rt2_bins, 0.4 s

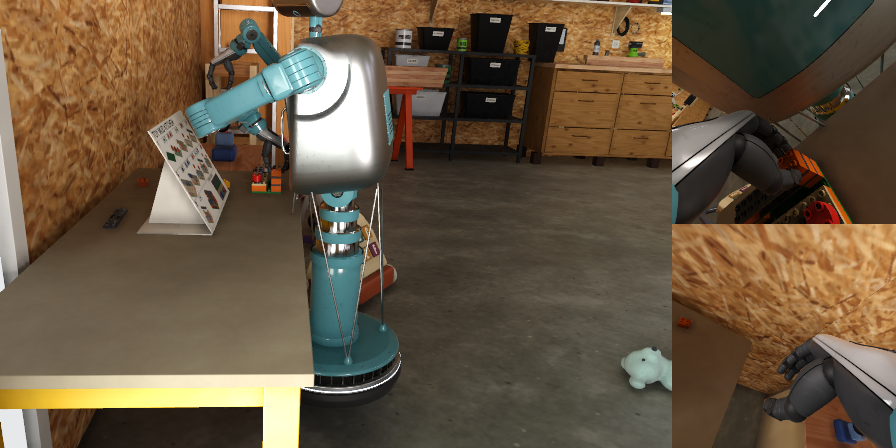R 500 -329 1036, 0 0 -100, 100 -9 0, 40, tips 15 19 124, 21 74 125, 4 74 125. L 229 -97 800, -1 -2 -100, 96 27 -2, 26, tips 15 -26 124, 21 -66 125, 5 -67 125. Base. Camera -239 1718 1223, 14 -94 -31, -99 -16 5

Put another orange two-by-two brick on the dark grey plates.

0 128 128 128 128 128 128 148 128 128 128 128 128 128 128 128 128 128 128 126 128 128 128 226 127 134 130 128 125 129 128 128 128 128 128 128
